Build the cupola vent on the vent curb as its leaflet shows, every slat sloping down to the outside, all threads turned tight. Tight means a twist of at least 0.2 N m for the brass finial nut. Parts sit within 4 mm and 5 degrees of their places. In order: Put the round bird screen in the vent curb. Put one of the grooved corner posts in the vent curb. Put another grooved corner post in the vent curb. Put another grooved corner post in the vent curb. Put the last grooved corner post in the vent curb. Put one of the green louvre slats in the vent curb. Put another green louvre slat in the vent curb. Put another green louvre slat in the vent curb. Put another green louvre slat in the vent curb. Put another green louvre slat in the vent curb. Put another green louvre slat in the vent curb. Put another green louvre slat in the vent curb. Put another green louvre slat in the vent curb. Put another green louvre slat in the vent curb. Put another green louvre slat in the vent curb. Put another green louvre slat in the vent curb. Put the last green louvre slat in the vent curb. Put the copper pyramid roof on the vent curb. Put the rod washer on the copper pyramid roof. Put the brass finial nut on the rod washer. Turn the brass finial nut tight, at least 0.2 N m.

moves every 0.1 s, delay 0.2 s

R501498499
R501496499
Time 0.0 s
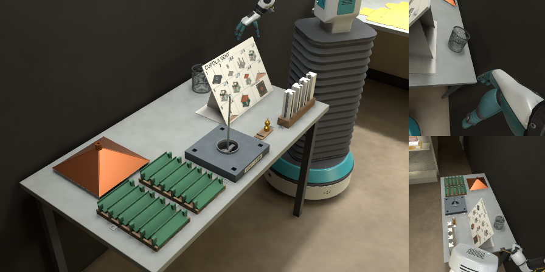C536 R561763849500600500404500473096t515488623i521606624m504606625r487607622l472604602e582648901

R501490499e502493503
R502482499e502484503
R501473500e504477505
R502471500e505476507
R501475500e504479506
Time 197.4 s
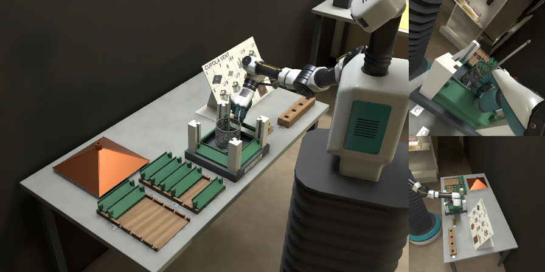C536 R541775659486598485449480417012t514534624i524562626m506558625r490542558l478541552e598708626

R500499497i500499500m500506501l500499504
R501499498t501501500r500499505l501499504
R501497498m500503501r500499503
R501493499r500500502
R501485499m500500501r500500501l500500501
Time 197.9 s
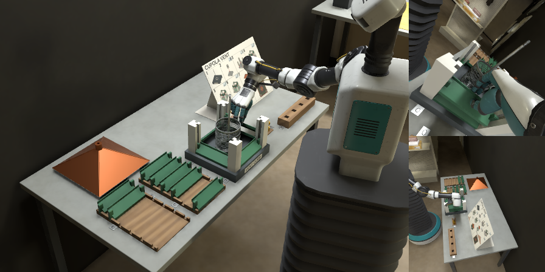C536 R541775660486598485449480417016t515532624i524561625m506565625r490540565l479539558e598708626

R502475499502499498500m500499500
R501466498504500496500m500497500
R497460497505503494500m500497500
R490464496506508491500
R480474495506515489500
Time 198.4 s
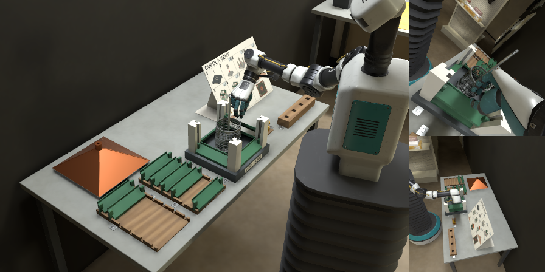C536 R541763660491599490447487416015t515532624i524561625m506563626r490540566l479539559e607708628

R471484494505522489500
R465492494505527490500
R463496493505531491500
R464497492505533492500
R468497492505532493500
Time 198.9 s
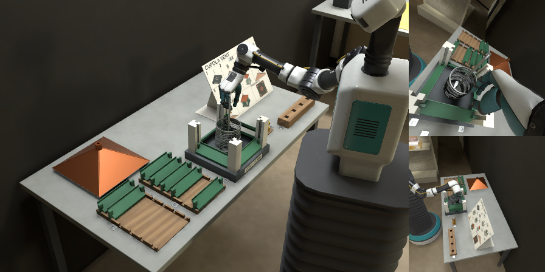C536 R528755658507600498421504439014t515532624i524561625m506562626r490540566l479539559e603711625

R471497493505530495500
R477497493504525497500
R485498495503518499500
R492499497502510499500
hold
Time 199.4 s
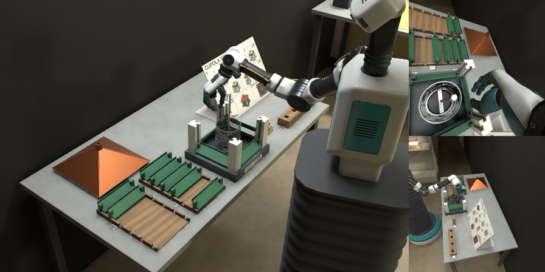C536 R514755655516599498402516486014t515532624i524561625m506562626r490540566l479539559e592717615

R500498499501501500500
hold
R501498498
B500500501
B500496508
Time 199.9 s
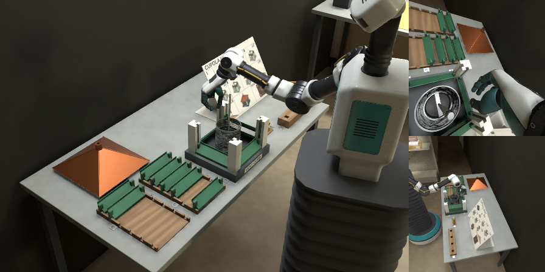C536 R512755655517599499402516492014t515532624i524561625m506562626r490540566l479539559e590718613

B500489521
B501482535
B501475548
B501470560
B502466568
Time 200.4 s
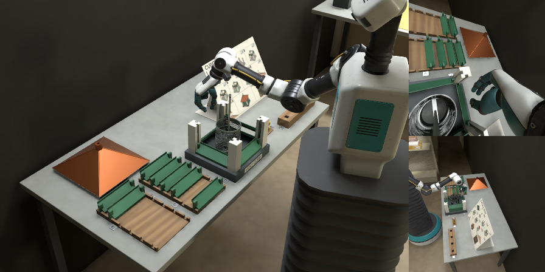C536 R501755652517599501403516483014t515532624i524561625m506562626r490540566l479539559e583718618

B503464572
B503463574
B502464572
B502467567
B502471558
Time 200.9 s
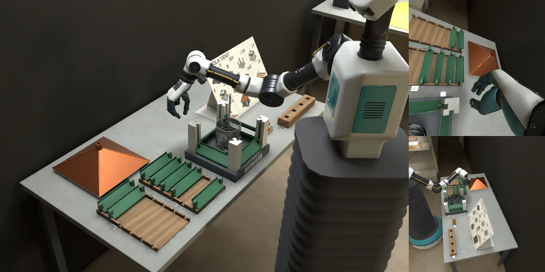C536 R473755638516599505411517458014t515532624i524561625m506562626r490540566l479539559e561718626

B501477546
B500483533
B500491518
hold
hold
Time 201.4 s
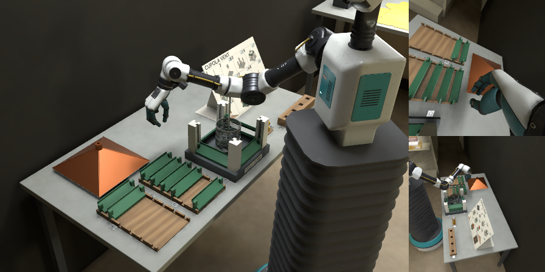C536 R459755627515599507418517445014t515532624i524561625m506562626r490540566l479539559e548718628

hold
hold
hold
hold
hold
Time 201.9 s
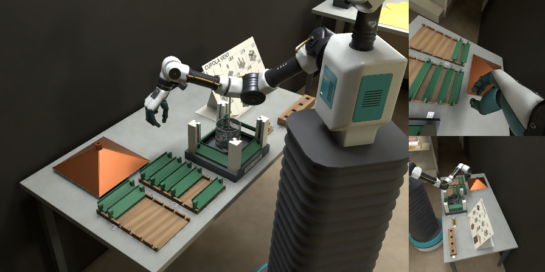C536 R459755626515599507418517445014t515532624i524561625m506562626r490540566l479539559e548718628

hold
hold
hold
R501501498501505500500
R500505496502511500500
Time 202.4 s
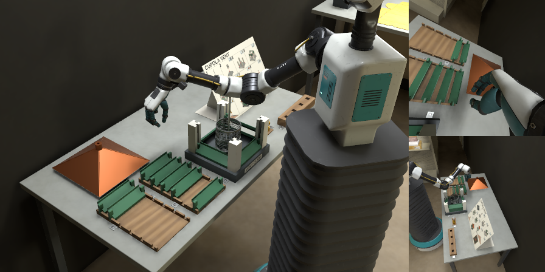C536 R459755626515599507418516445014t515532624i524561625m506562626r490540566l479539559e548718628

R500512492503520499500
R500516489504527499500
R500520485505531500500
R500520483506533502500
R502522482506534502500
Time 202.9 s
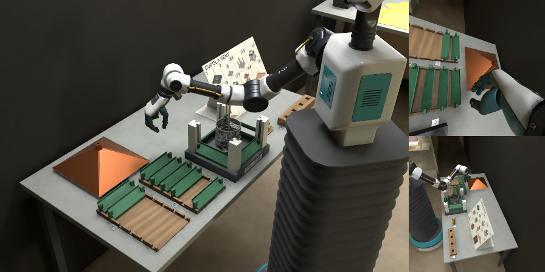C536 R458762622519598506404520480014t515532624i524561625m506562626r490540566l479539559e550724619

R503522481507534503500
R505522480509534505500
R507523478510533506500
R508523478510530506500
R508523480510526506500
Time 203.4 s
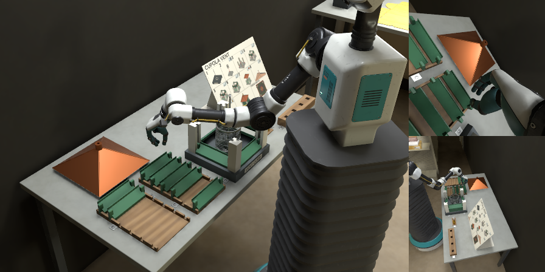C536 R460774613516598508409512540014t515532624i524561625m506562626r490540566l479539559e554730599

R507523485508518505500
R504522491505510504500
R503517497
R502510498
R501504499500500500500
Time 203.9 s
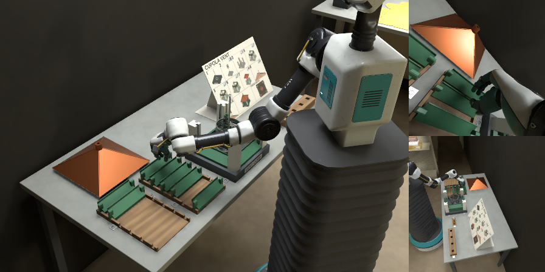C536 R462786607512598515424500564014t515532624i524561625m506562626r490540566l479539559e555730589

R501501499
hold
hold
hold
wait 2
R501498500
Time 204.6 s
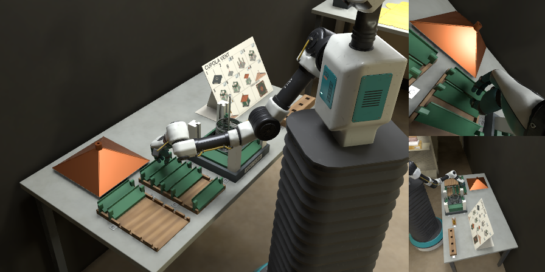C536 R462787607512598515424500564014t515532624i524561625m506562626r490540566l479539559e555730589

hold
R501498500
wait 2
R501502499
R500507498
R500512498
R500513498
R501511499
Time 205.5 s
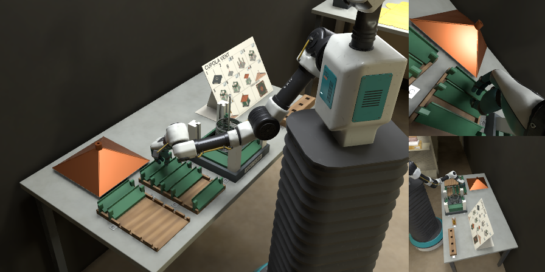C536 R462791607512598515424500564014t515532624i524561625m506562626r490540566l479539559e554730589

R501507499
hold
hold
hold
Rt500504500i500495500m500494500
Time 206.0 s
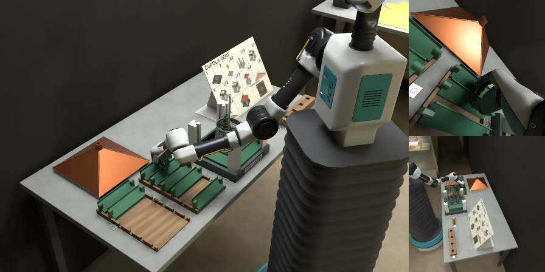C536 R462795606512598515424500564014t515532624i524561625m506562626r490540566l479539559e553729588

hold
Ri500495500m500494500
Rt500503501i500494500m500494500
Rt500503501i500495500m500494500
Rt500504500i500495499
R501497500t500503499i500498499m500498499
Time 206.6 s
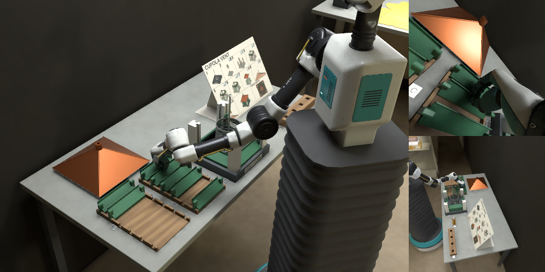C536 R462795606512598515424500564003t515537625i524555626m506554626r490540566l479539559e553729588

R501493500t500507497i499497499m500496497r500500499l500500499
R501486499t501512496i498496499m499495497r500500497l501500497
R501477499t501513495i498495498m499494496
R501474499m499494497r500500497
R501477499t501512496i499494498r500500497l501501497
